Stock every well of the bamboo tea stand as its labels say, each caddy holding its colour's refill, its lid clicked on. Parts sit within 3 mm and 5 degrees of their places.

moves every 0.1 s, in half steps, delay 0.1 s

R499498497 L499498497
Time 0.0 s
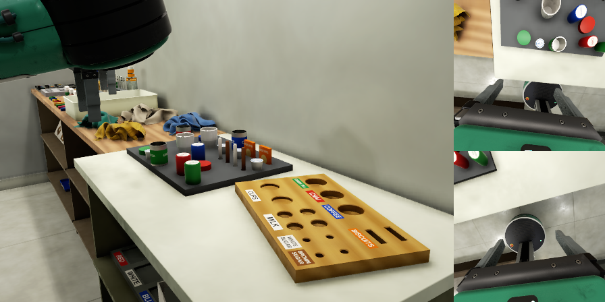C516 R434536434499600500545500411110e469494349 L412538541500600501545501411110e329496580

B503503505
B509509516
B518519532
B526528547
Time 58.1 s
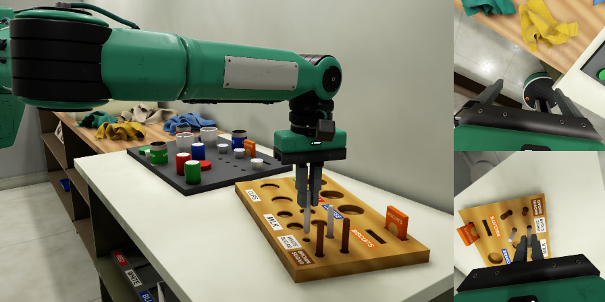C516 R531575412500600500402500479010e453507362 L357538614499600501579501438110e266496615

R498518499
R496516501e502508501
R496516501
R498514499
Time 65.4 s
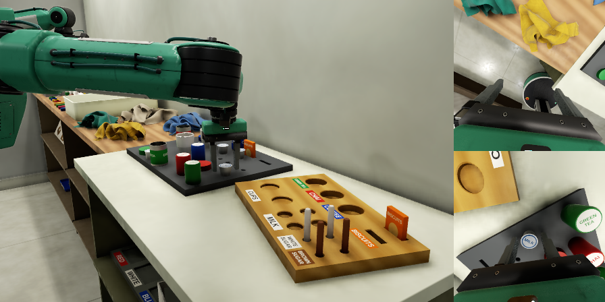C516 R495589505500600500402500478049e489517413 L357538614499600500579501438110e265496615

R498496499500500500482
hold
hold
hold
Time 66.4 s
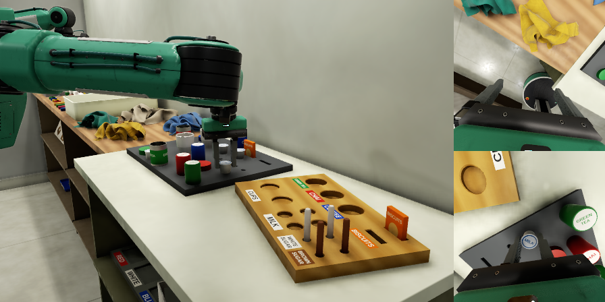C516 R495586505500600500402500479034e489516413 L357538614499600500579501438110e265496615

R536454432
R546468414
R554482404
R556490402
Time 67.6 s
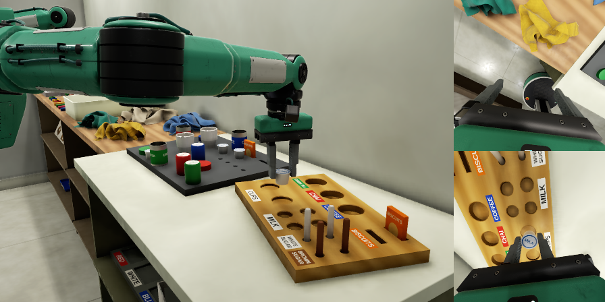C516 R527576451500600500402500478034e470509378 L357538614499600501579501438110e266496615

R550514409e486502483
R544522422e493502489
R530526446
R515526471
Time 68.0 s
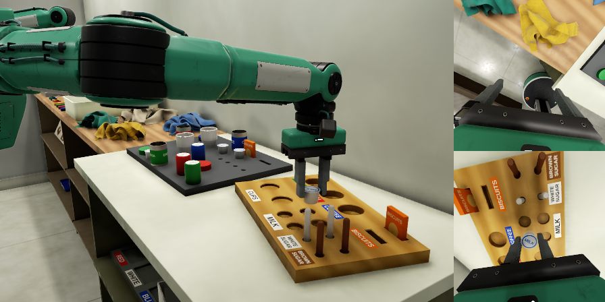C516 R538579432500600500402500478034e467509374 L357538614499600501579501438110e266496615

R503514490
R499502497
hold
hold
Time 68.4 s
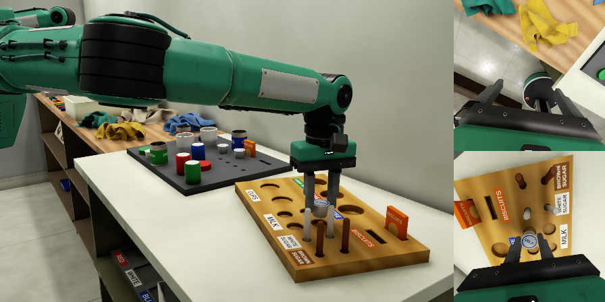C516 R541583428500600500402500478034e467509374 L357538614499600501579501438110e266496615

hold
hold
hold
R497496503
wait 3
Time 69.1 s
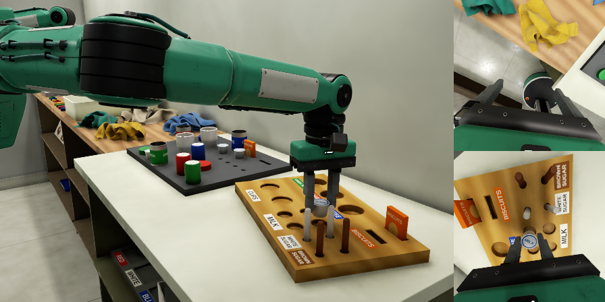C516 R541583428500600500402500479034e467509374 L357538614499600501579501438110e266496615

R496510499
R496522499
R496524499
R498518499
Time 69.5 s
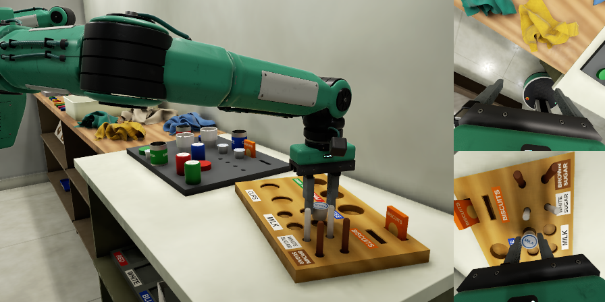C516 R541585428500600500402500479034e467509375 L357538614499600501579501438110e266496615

R498512499
R498508499
R497504501
hold
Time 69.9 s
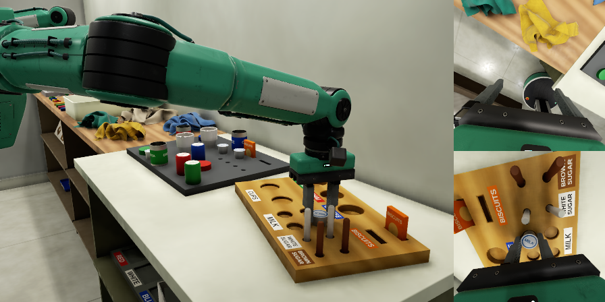C516 R541589428500600500402500479034e468509375 L357538614499600501579501438110e266496615

hold
hold
R498498499
hold
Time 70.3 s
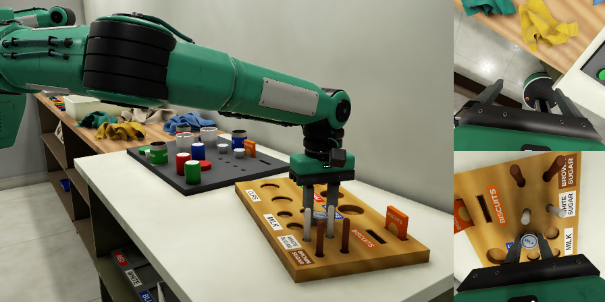C516 R541589428500600500402500479034e468509375 L357538614499600501579501438110e266496615

hold
R498498499500500500510
R498498499500500500509
hold
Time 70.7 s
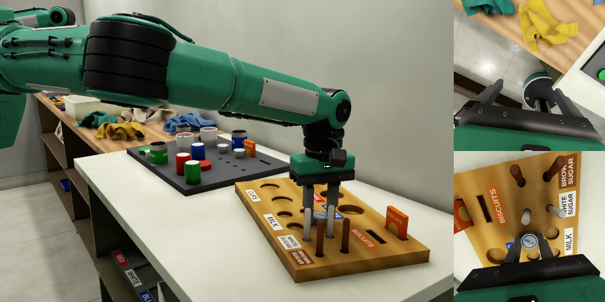C516 R541589428500600500402500478043e468509375 L357538614499600501579501438110e266496615

R496498501
R496492501
R497478503
R492464518500504500500
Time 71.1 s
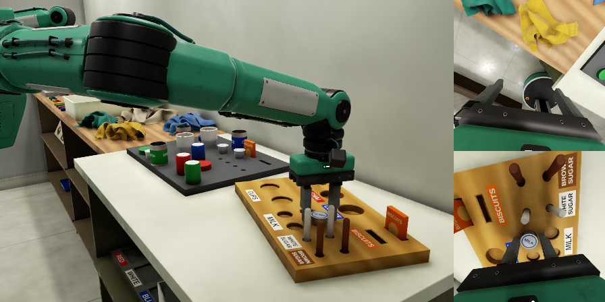C516 R540589428500600500402500478043e468509375 L357538614499600501579501438110e266496615

R483452547500510500500
R474452574500516500500
R470462595500518500500
R467476603500520500506
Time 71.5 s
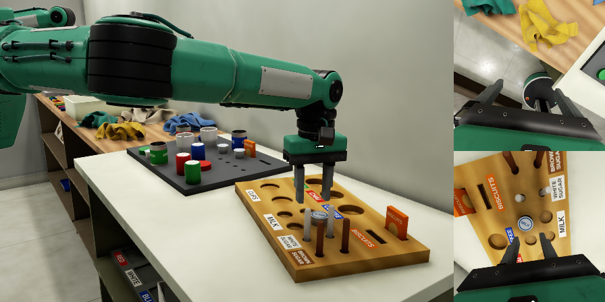C516 R538581438500600500401500485043e469509376 L357538614499600501579501438110e266496615

R464488606500520500500
R464494606500522500500
R464496608500522500500
R466496609500522500500
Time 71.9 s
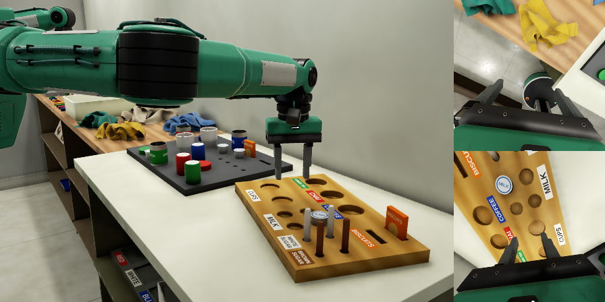C516 R531578460500600500400500500049e476511385 L357538614499600501579501438110e266496615

R466496609500520500500e541506568
R464498606500520500500e540502573
R466496607503522499500
R466498607503522499500
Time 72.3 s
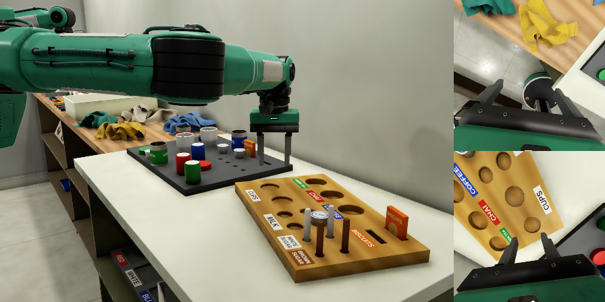C516 R524578483500600499401500516049e484512399 L357538614499600501579501438110e266495615

R466498607500522500500
R464498606500522500500
R464498608500520500500
R466498607500520500500
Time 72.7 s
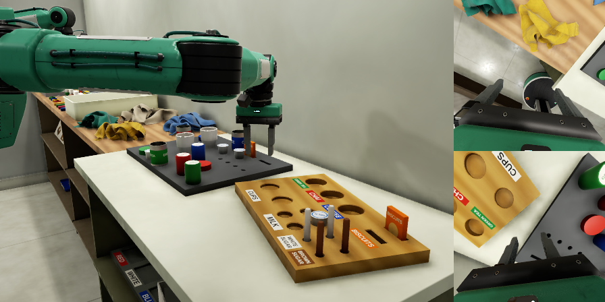C516 R517578506500600500405500532049e491514417 L357538614499600501579501438110e265495615

R466500607502520501500e515502599
R467504605503522499500
R467510599501520498500
R471516583500516500500
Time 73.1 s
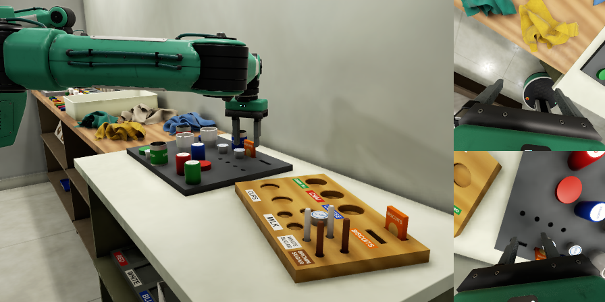C516 R510578529500600500411500546049e494515437 L357538614499600501579501438110e265495615

R482518555502510501500
R491516529502506501500
R496510507
hold
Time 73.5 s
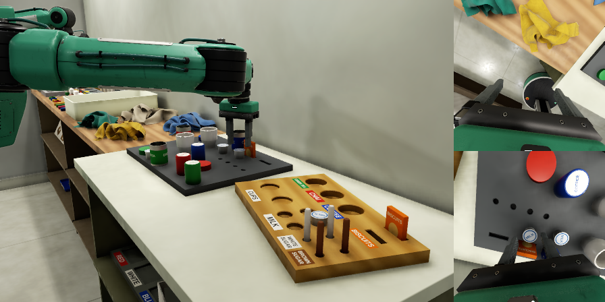C516 R506582542500600500416500554049e493518450 L357539614499600500579501438110e265495615

R499498497501500498500
hold
hold
hold
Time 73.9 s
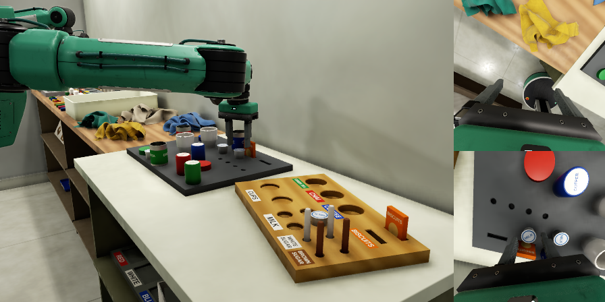C516 R506583542500600500416500554049e493518450 L357538614500600500579501438110e265495615

hold
R499498496
hold
hold
hold
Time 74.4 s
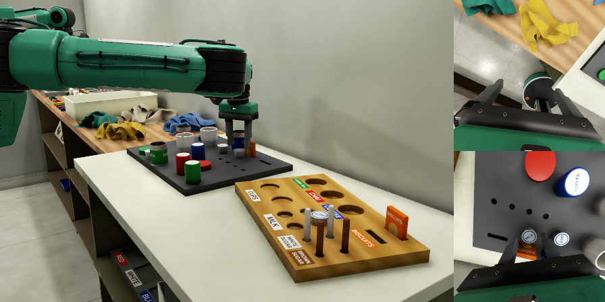C516 R506583542500600500416500554049e494518450 L357538614499600500579501438110e265495615

R500506500
R502516501
R503524499
R501526498
R499518497
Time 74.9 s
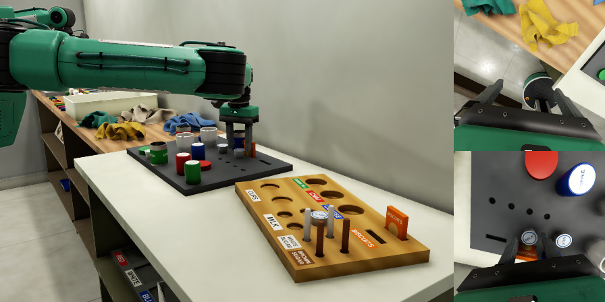C516 R506586542500600500416500554049e493519450 L357538614499600500579501438110e265495615

hold
R498498499
R498498499500500500482
hold
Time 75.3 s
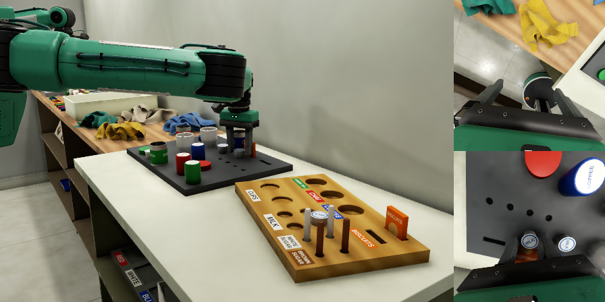C516 R506589542500600500416500554049e493520450 L357538614499600500579501438110e265495615

hold
hold
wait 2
R499482497
R500466494
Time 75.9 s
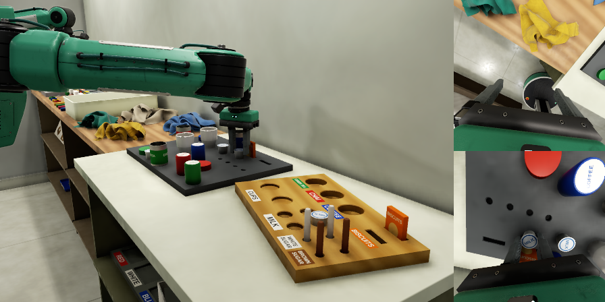C516 R506589542500600500416500554034e493521451 L357538614499600500579501438110e265495615

R507452473
R515450446
R524462417
R530482398
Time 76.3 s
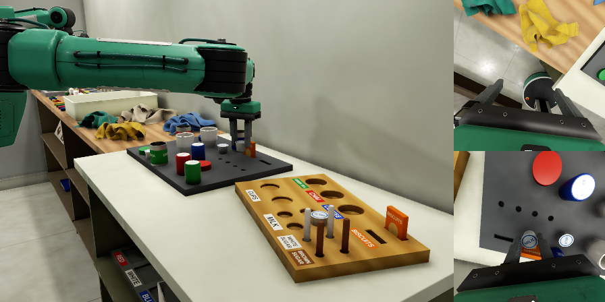C516 R508580537500600500416500554034e494517444 L357538614500600500579501438110e265495615

R533494391
R534498391
R533498391
R533498391
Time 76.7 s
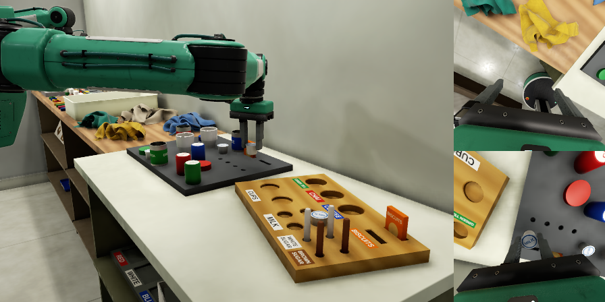C516 R515578515500600500416500554034e492515424 L357538614500600500579501438110e265495615

R533498391
R533498391
R533498391
R532498393
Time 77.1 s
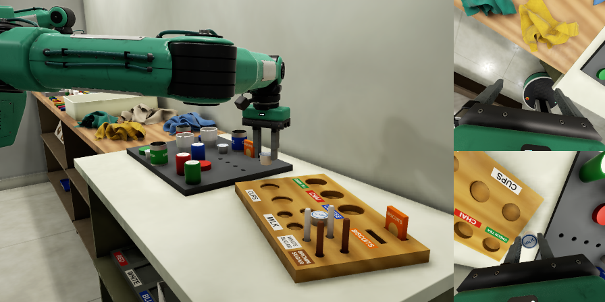C516 R522578492500600500416500554034e487514405 L357538614499600500579501438110e265495615

R533498391
R533498391
R532500393
R532502393
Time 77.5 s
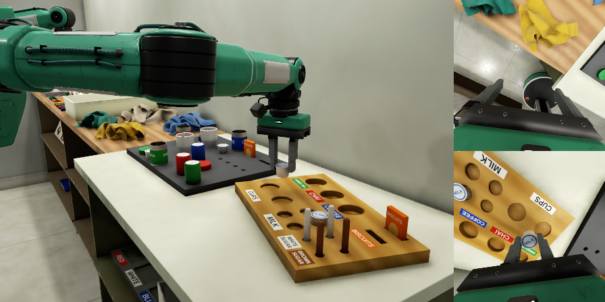C516 R530578469500600500416500554034e479511390 L357538614499600500579501438110e265495615

R531508396e470496457
R528512406e473498466
R519518435e485500481
R510518461e496500492
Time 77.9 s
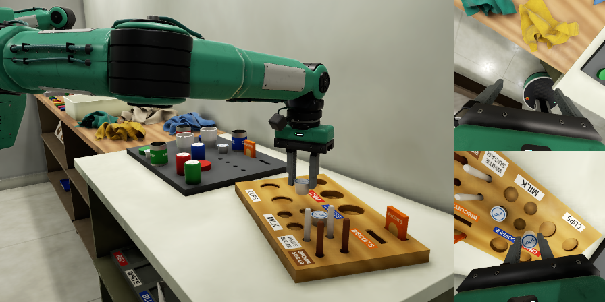C516 R537580447500600500416500554034e472510381 L357538614499600500579501438110e266496615

R503512484e502500501
Re504500501
hold
hold
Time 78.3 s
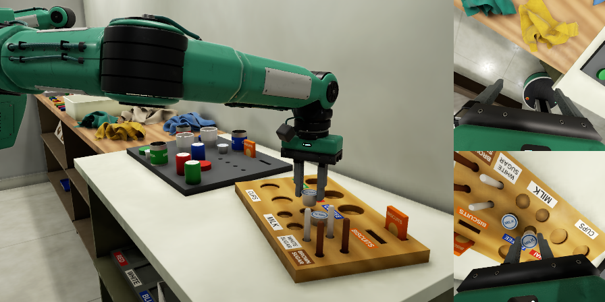C516 R538583442500600500416500554034e471509379 L357538614499600501579501438110e266496615

hold
hold
R496496501
R495496503
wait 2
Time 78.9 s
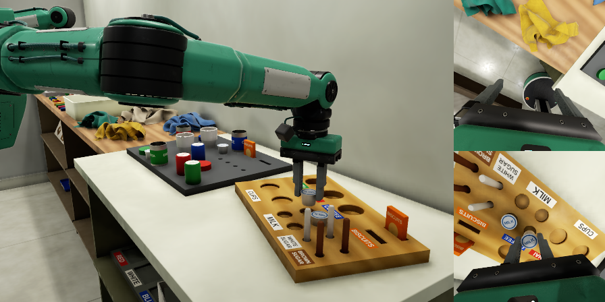C516 R538583442500600500416500554034e471510379 L357538614499600501579501438110e266496615

hold
R497510497
R495520496
R494522498
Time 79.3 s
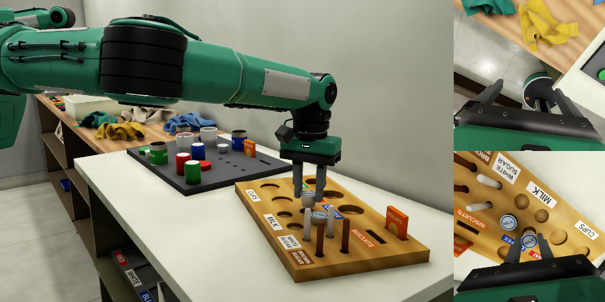C516 R538585442500600500416500554034e471510379 L357538614499600501579501438110e266496615

R496518499
R498514499
R498508499
R497504501
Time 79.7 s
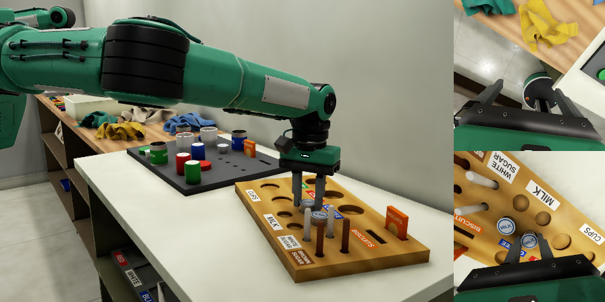C516 R538589442500600500416500554034e472510380 L357538614499600501579501438110e266496615

hold
hold
R498498499
hold
hold
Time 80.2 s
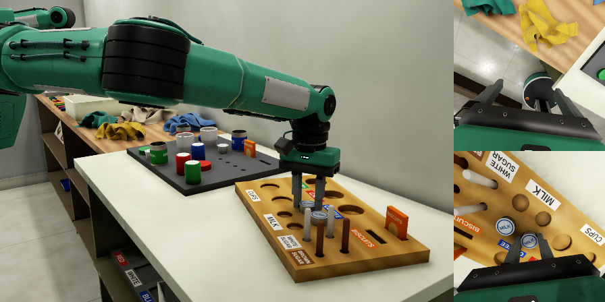C516 R538589442500600500416500554034e472510380 L357538614499600501579501438110e266496615

hold
hold
R498498499500500500509
hold
hold
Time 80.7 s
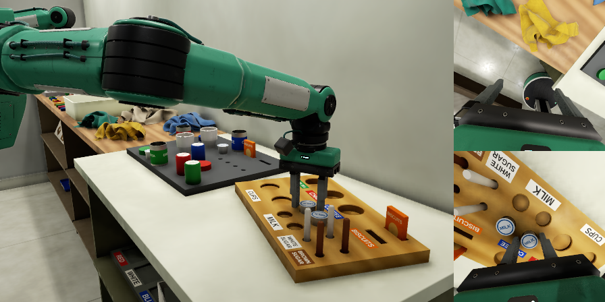C516 R538590442500600500416500554043e472510380 L357538614499600501579501438110e266496615

hold
hold
R496484499
R497466503
R493444515500496500500
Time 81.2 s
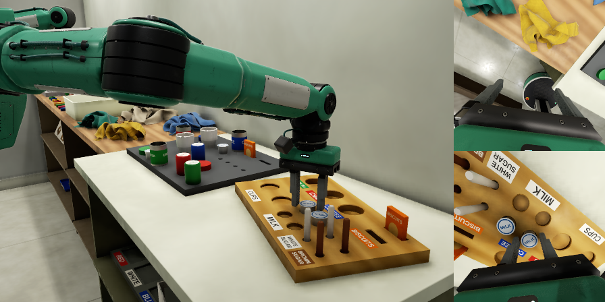C516 R537588442500600500416500554043e472510380 L357538614499600501579501438110e266496615

R490432531500490500500
R485438560500482500500
R479454586500474500500
R476472602498470499500
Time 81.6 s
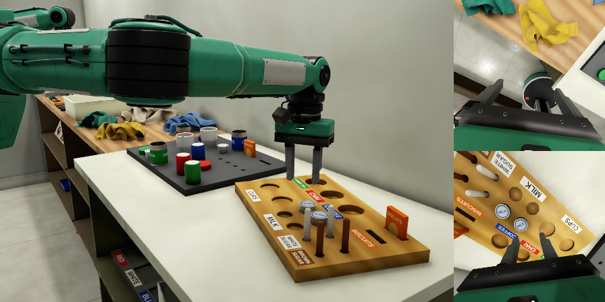C516 R535576451500600500411500545043e473510381 L357538614499600501579501438110e266496615

R475482605500468500481e541508557
R472490607500468500500e540502565 Le500496500
R473494605500468500500
R475496605501468498500
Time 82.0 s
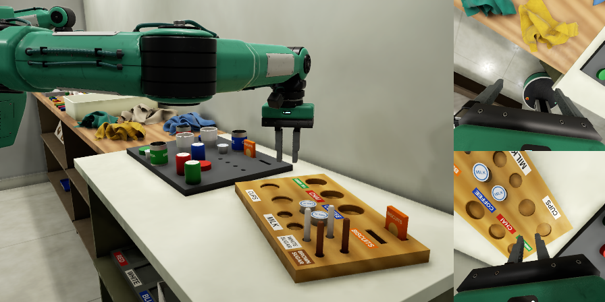C516 R530573474500600499403500523024e480511392 L357538614499600501579501438110e266495615

R475498605500468500500
R474498607500468500500
R474498607500468500500
R473498605502468501500e527498586
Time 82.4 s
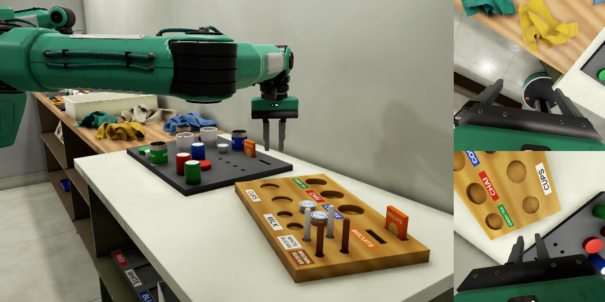C516 R525573496500600499400500500024e488513409 L357538614499600501579501438110e265495615

R473498605502468501500e522498589
R475496605501468498500
R475498605501468498500
R475500605500468500500
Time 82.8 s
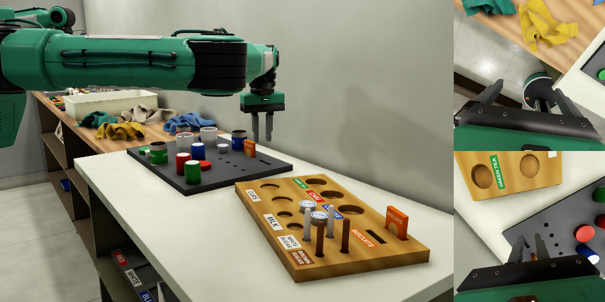C516 R520573519500600499403500476024e493513427 L357538614499600501579501438110e265495615

R475502605500468500500
R477508600500470500500
R478514588503474499500
R485518560503482499500
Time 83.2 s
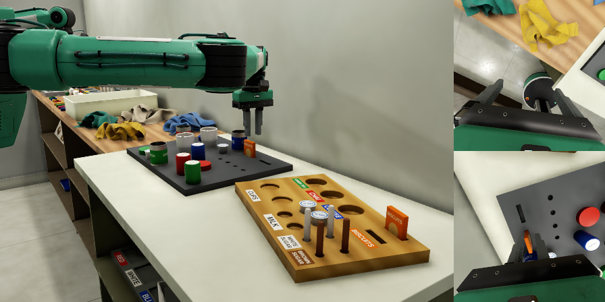C516 R515574541500600499411499454024e494515448 L357538614499600500579501438110e265495615

R490518532500490500500
R496510511500496500500
hold
R499498497
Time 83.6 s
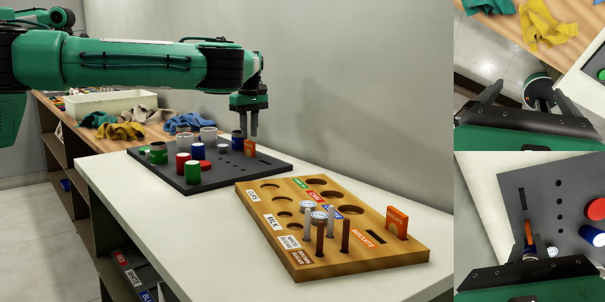C516 R514578548500600499414500448024e493517457 L357538614499600500579501438110e265495615

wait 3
R501498498
hold
hold
R499498497
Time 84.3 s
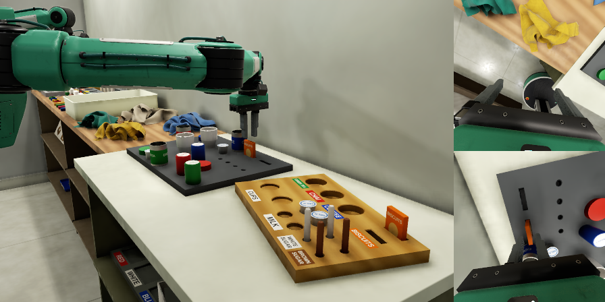C516 R514578548500600500414500448024e493517457 L357538614499600500579501438110e265495615

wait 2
R498508499500498500500
R499520502
R499536502
R498544499
